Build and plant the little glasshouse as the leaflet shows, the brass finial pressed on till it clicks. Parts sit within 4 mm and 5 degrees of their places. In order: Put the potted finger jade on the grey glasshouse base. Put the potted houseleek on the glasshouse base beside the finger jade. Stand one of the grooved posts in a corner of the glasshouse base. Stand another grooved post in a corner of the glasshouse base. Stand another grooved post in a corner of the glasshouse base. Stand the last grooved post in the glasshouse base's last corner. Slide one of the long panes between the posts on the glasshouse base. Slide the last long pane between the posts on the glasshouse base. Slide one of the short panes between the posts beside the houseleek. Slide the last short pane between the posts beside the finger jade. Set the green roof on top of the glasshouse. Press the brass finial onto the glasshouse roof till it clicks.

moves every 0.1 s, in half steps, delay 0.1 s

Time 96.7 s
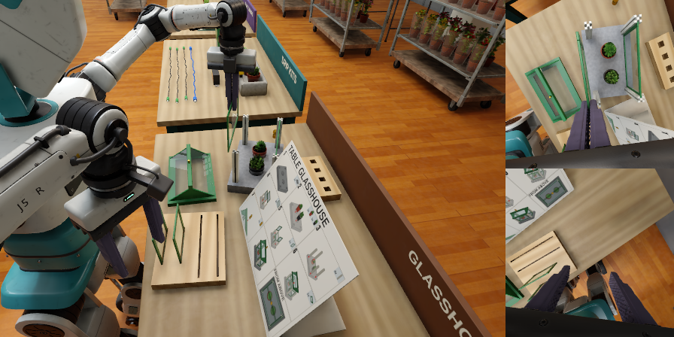C541 R457623327500600500446500416073e426564259 L491623458500600499599500489003e431576498

L518520531502502499500
L508514511
L504504503
hold
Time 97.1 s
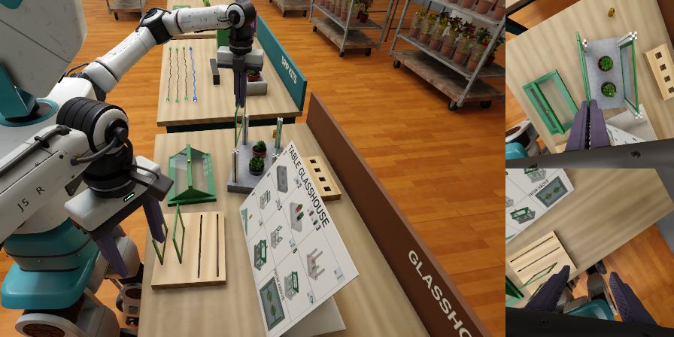C541 R457623327500600500446500416073e426564259 L496627466500600500599500487003e431578499

hold
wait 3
L501500497
hold
hold
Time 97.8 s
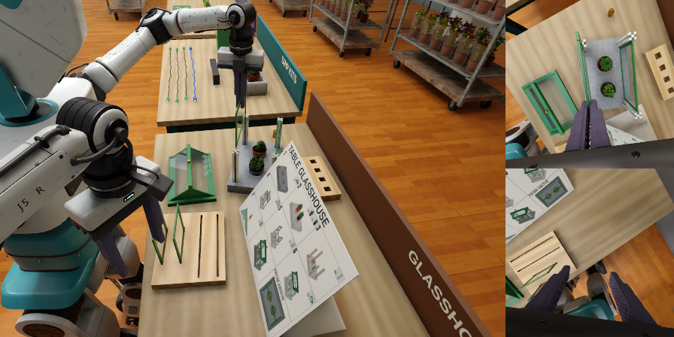C541 R457623327500600500446499416073e426564259 L496627466500600500599500487003e431578499

hold
L498500501
L498504501
L499508503500502500500
L499510503
L500510500
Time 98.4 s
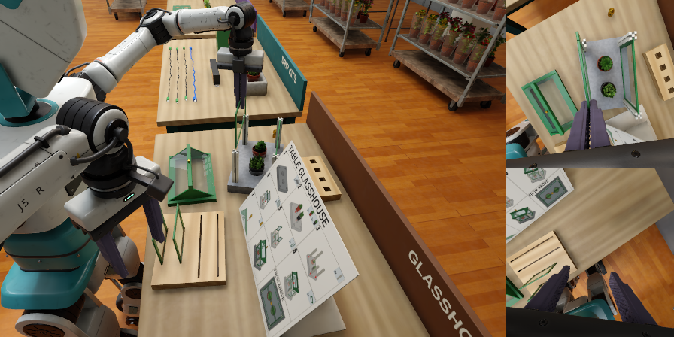C541 R457623327500600500446500416073e426564259 L496628466500600500599500487003e431579499

L499510498
L500510500
L500510500
L500506500
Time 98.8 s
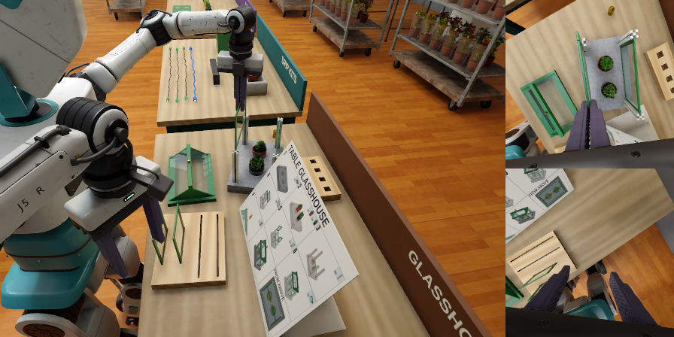C541 R457623327500600500446500416073e426564259 L496630466500600500599500487003e431580499

L500502500
hold
hold
L500518500
L500536500
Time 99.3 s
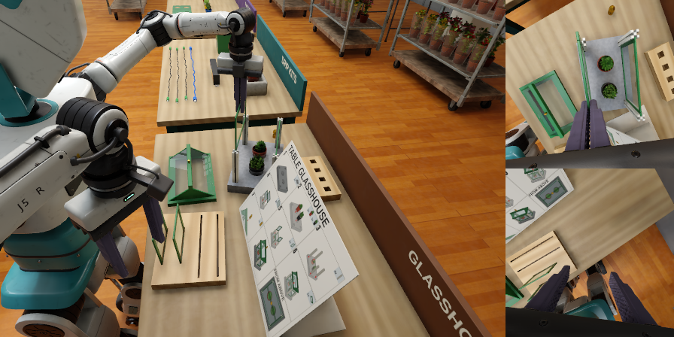C541 R457623327500600500446500416073e426564259 L496631466500600500599500487003e431580500

L500546500e497510506
L500548500
L498550501
L498552501
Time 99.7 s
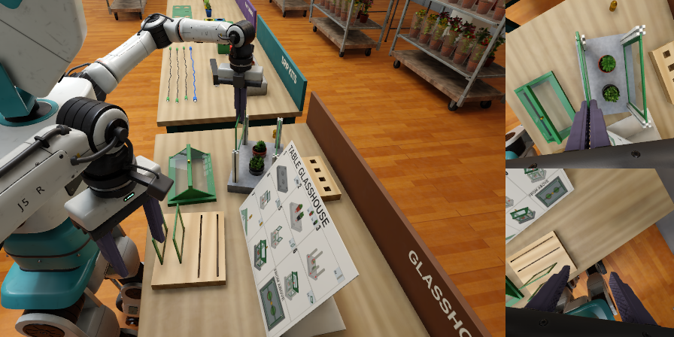C541 R457623327500600500446500416073e426564259 L496640466500600500599500487003e430583501

L500552500
L500552500
L500552500
L500550500
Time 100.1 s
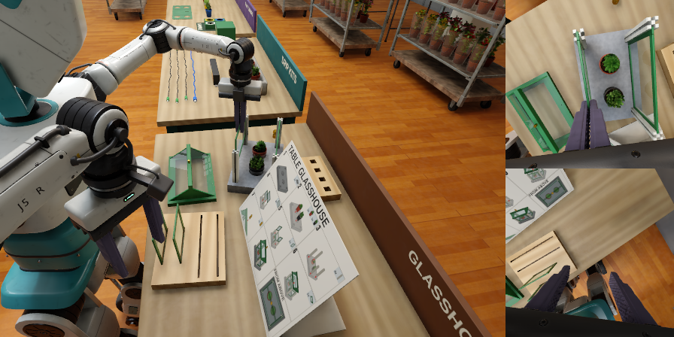C541 R457623327500600500446500416073e426564259 L496652466500600500599500487003e430587502

L500540500
L500530500500500500519
L500518500
hold
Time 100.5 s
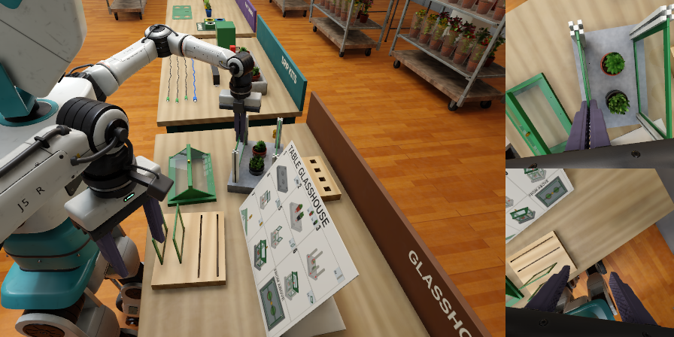C541 R457623327500600500446500416073e426564259 L496661466500600500599500487003e431590503

hold
hold
hold
hold
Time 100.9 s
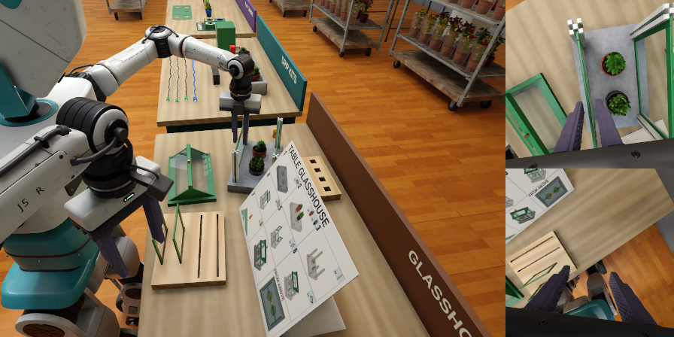C541 R457623327500600500446500416073e426564259 L496662466500600500599500487022e431591503

hold
L500482500
L500464500
L499452498e495480498
L496450493500498500512e497474495
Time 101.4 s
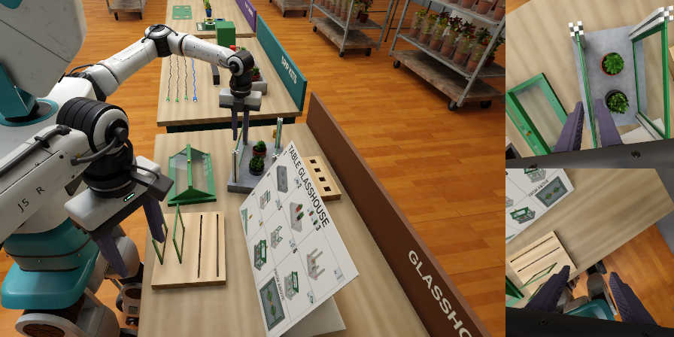C541 R457623327500600500446499416073e426564259 L496658466500600500599500487022e430590503

L486456469500496500500
L472468442500496500500
L464480422500494500500
L458492411500494500500
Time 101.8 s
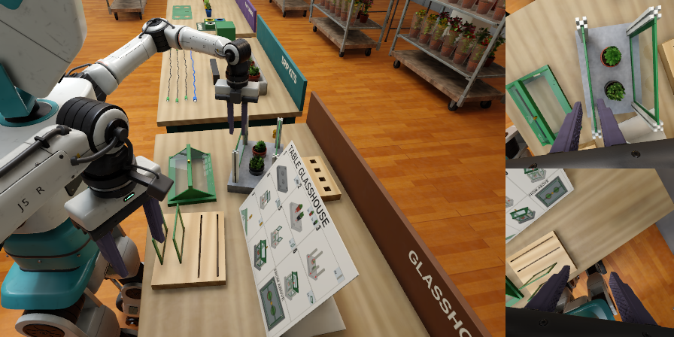C541 R457623327500600500446499416073e426564259 L493649460500600500599500489035e430585501

L458500407500494500500
L455502406500494500500
L455502406498494501500e531474464
L456502408498492501500
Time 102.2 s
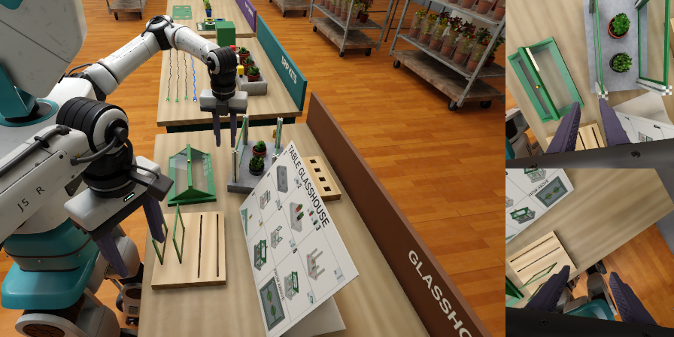C541 R457623327500600500446499416073e426564259 L484648440501600501600499493034e436582497

L458500407498492501500
L458500407498494501500
L456502408498494501500
L456502408498494501500e536474436
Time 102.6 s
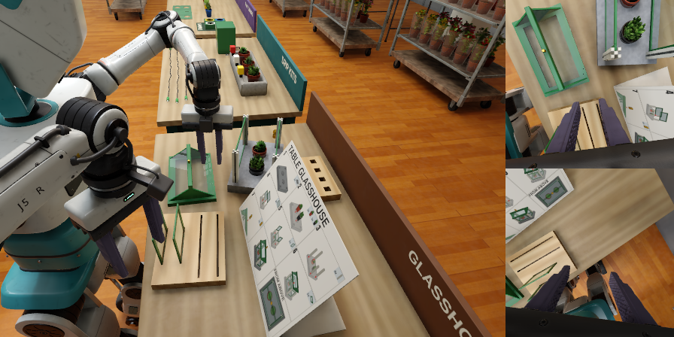C541 R457623327500600500446499416073e426564259 L475648419500600501600500499034e444576487

L456504408498494501500e534472428
L458506407498494501500
L458510407498494501500
L458516411500494500500
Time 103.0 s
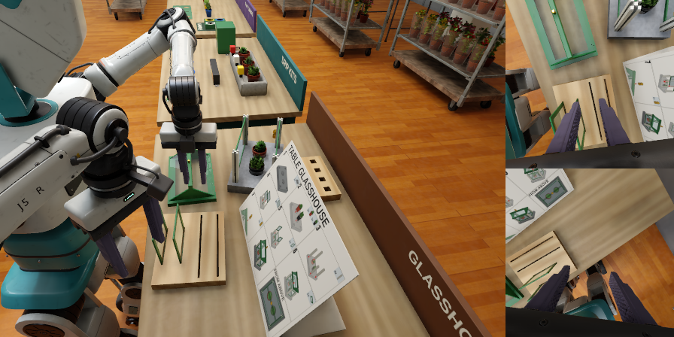C541 R456623327500600500446499416073e426564259 L467649399500600501600500503034e452571471

L463526420499494498500
L470534434497494499500
L480536458
L490532481498498501500e508506476
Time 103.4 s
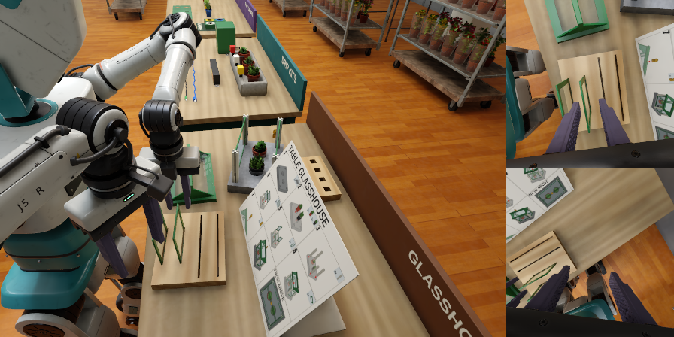C541 R456623326500600500446499416073e426564259 L459654381500600501600499508034e458570454

L496520493
hold
hold
hold
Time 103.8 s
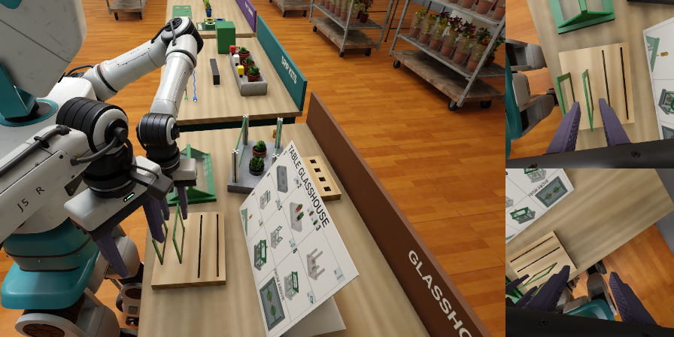C541 R457623327500600500446500416073e426564259 L458659378500600500600500509034e460571450

hold
hold
L501500502
hold
hold
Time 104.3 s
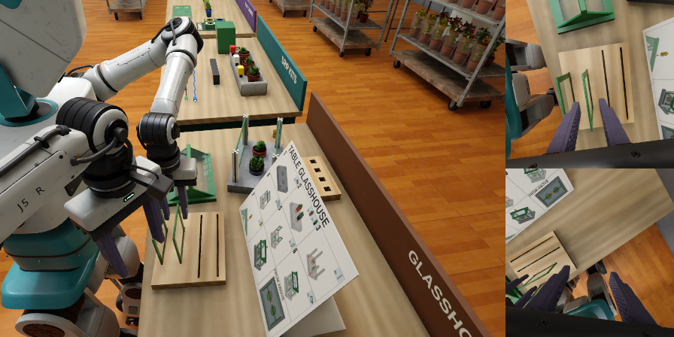C541 R457623327500600500446500416073e426564259 L458659379500600500600500509034e460571451

hold
L500514500
L500528500
L500536500
L500536500
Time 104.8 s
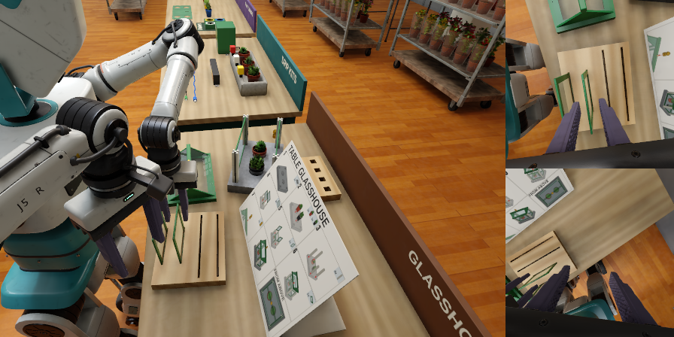C541 R456623327500600500446500416073e426564259 L458662379500600500600500509034e460572450

L500530500
L500522500
L500512500
L500504500
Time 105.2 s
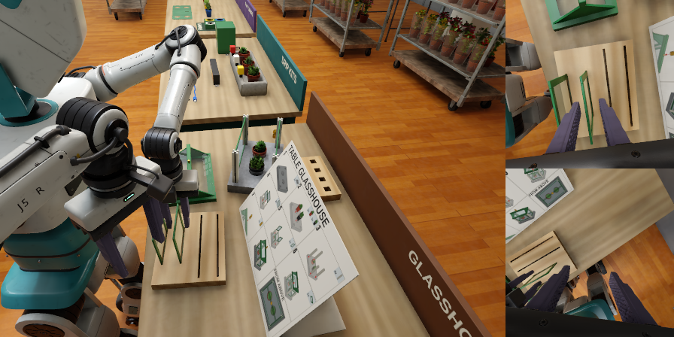C541 R457623327500600500446500416073e426564259 L458668379500600500600500509034e462575449

hold
L500500500500498500466
hold
hold
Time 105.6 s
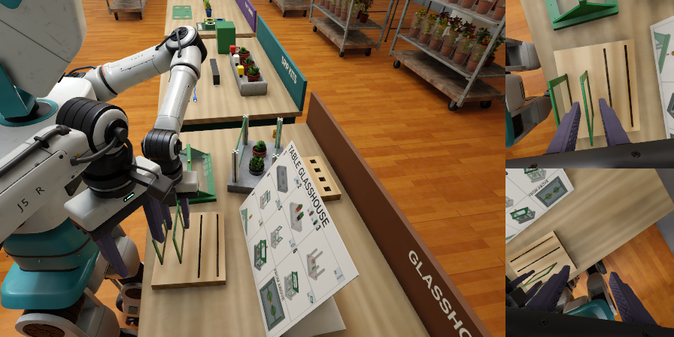C541 R457623327500600500446500416073e426564259 L458669379500600500600500510034e462575449

hold
L500502500
hold
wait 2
L500486500
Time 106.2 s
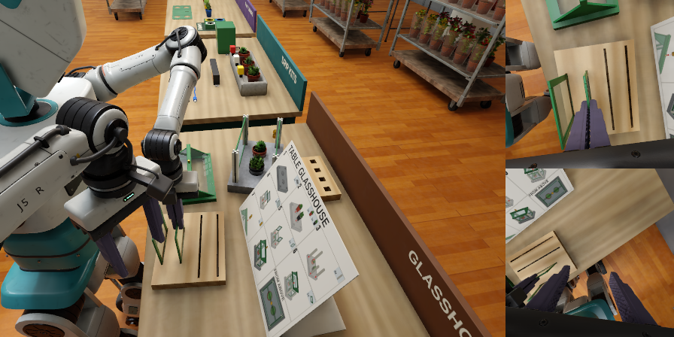C541 R456623327500600500446500416073e426564259 L458669379500600500600500510003e462575449

L500470500
L501458502500498500500
L503450505500494500500
L509434518500486500500
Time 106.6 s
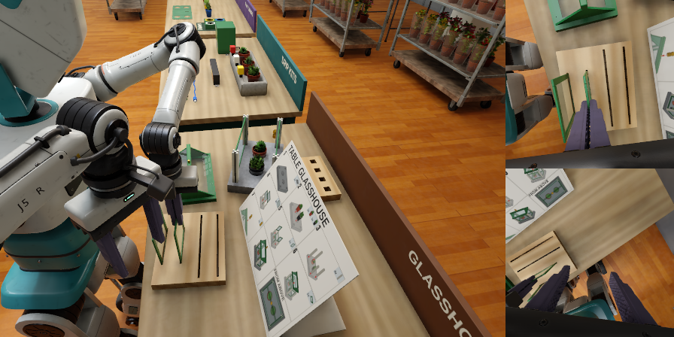C541 R457623327500600500446500416073e426564259 L458663379500600500599500510003e461573450

L519422535500478500500
L528422553500472500500e464466561
L536430569500472500500e461474568
L542440580501472502500e461486572
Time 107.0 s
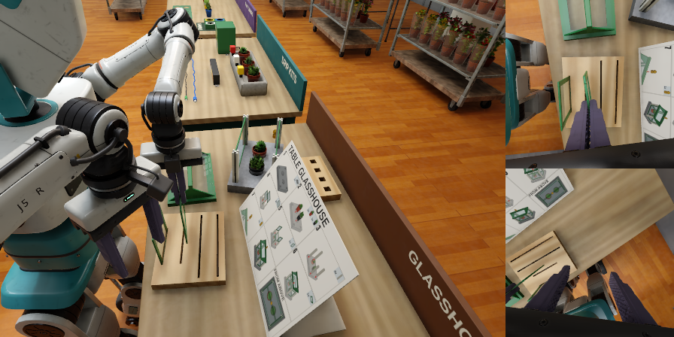C541 R457623327500600500446500416073e426564259 L461648386500600500597500525003e455566460

L546448584501472502500
L548454588502472499500
L547458590502472499500
L547460590502470499500
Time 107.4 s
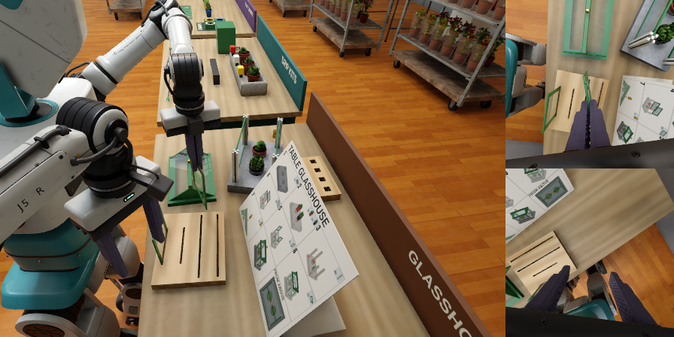C541 R457623327500600500446500416073e426564259 L471636404500600499589501545003e446565476

L549462589502470499500
L549464589502472499500
L548464592503472501500e471502531
L548466592503472501500e475500525
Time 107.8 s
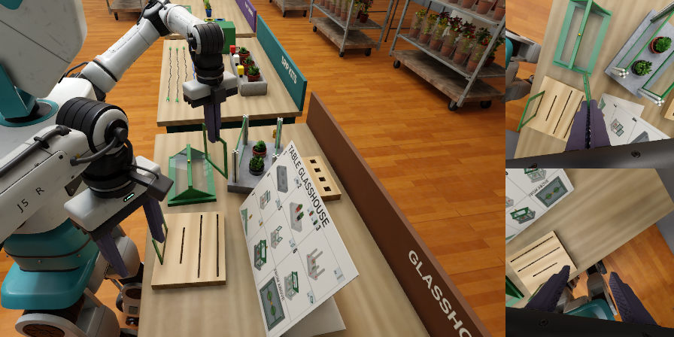C541 R457623327500600500446500416073e426564259 L480627424500600499577501563003e439568487

L550466591502472499500e482504521
L551474593502470499500e486506516
L552480595502470499500
L553486597502472499500
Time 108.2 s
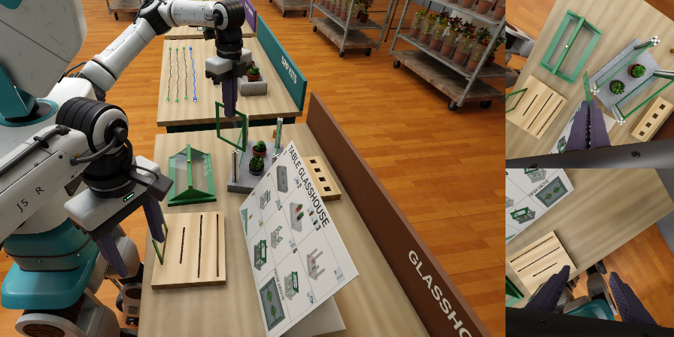C541 R457623327500600500446500416073e426564259 L491620445499600499562501579003e434568491

L552494595502472499500
L552502595502472499500
L552508595502472499500
L552516595502472499500
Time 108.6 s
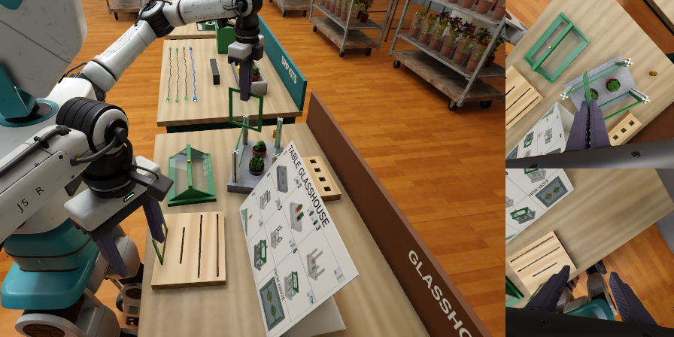C541 R457623327500600500446500416073e426564259 L501619466499600499543501590003e434571493

L551522593504472498500e520508487
L550526587504474498500
L544526576501476497500
L534524557501482497500
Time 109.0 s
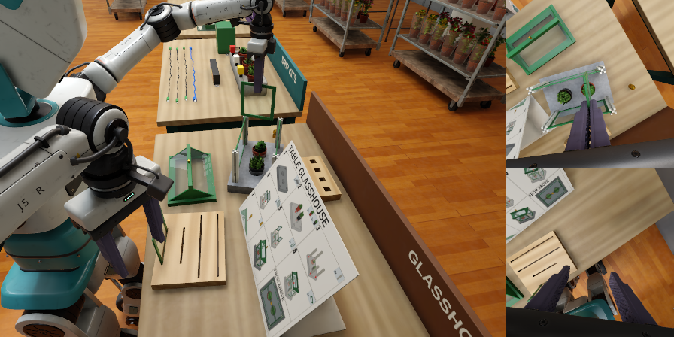C541 R457623327500600500446500416073e426564259 L511623487499600499523501597003e439574490

L523516540502488499500
L512508519
L505502504502498499500
hold
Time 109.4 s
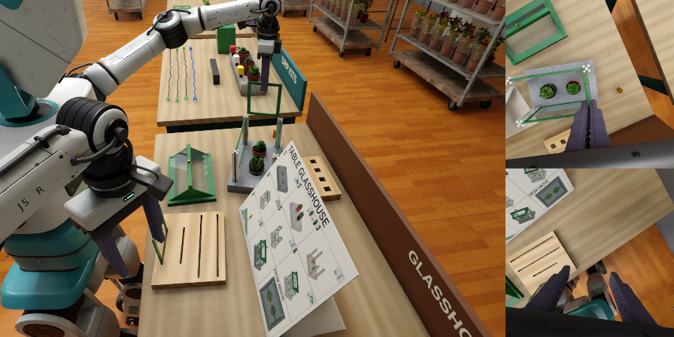C541 R457623327500600500446500416073e426564259 L516627496500600499513501599003e444576487

hold
hold
L502504499
L501506497
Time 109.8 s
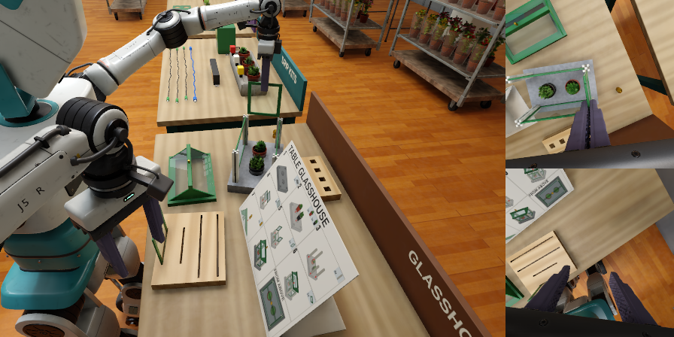C541 R457623327500600500446499416073e426564259 L516627496500600500513500599003e444576487

L499508498
L500508500
L500510500
L500510500
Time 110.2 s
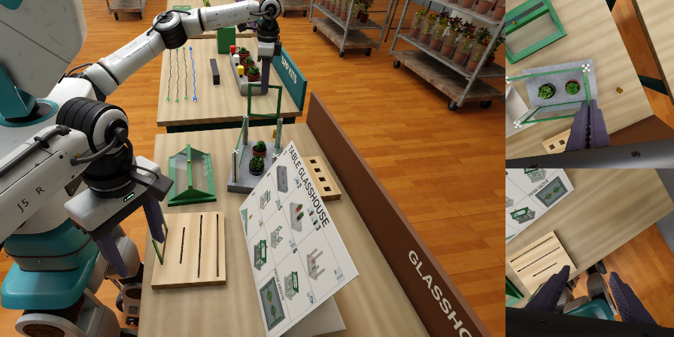C541 R456623327500600500446500416073e426564259 L516629496500600500513500599003e443577488

L500508500
L500508500
hold
hold
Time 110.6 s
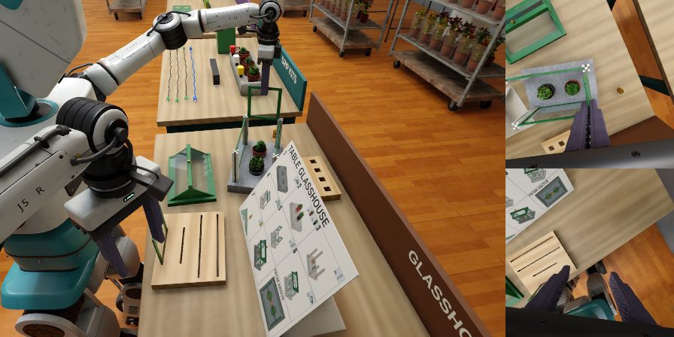C541 R457623327500600500446500416073e426564259 L516631496500600500513500599003e443578488

hold
L500516500
L500536500
L500548500
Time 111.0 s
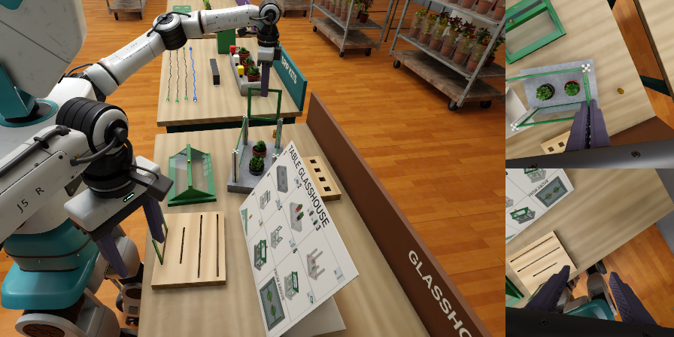C541 R456623327500600500446500416073e426564259 L516633496500600500513500599003e443578489

L500550500
L500552500
L500552500
L498552501
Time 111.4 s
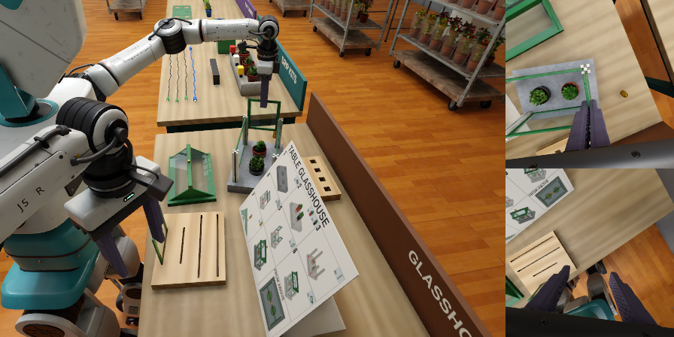C541 R457623327500600500446500416073e426564259 L516644496500600500513500599003e442583492

L500550500
L501550502
L500550500
L500542500e501506502
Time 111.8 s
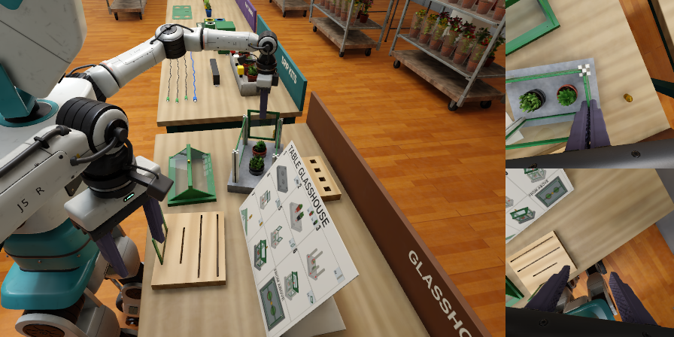C541 R457623327500600500446500416073e426564259 L516655496500600500513500599003e441587494

L500530500500500500519e500502500
L502514499e503508501
Le501508502
hold
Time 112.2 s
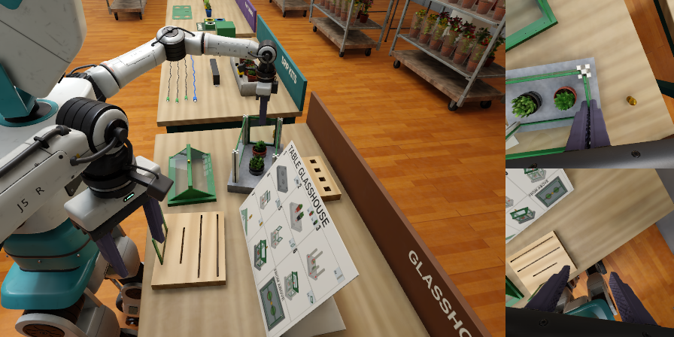C541 R457623327500600500446500416073e426564259 L516661496500600500513500599003e442589494

L500500500
hold
hold
hold
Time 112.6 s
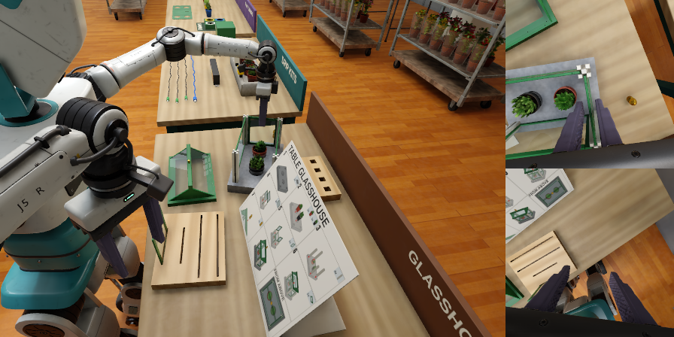C541 R457623327500600500446500416073e426564259 L516661496500600500513500599022e442589494

hold
hold
L500480500
L500460500
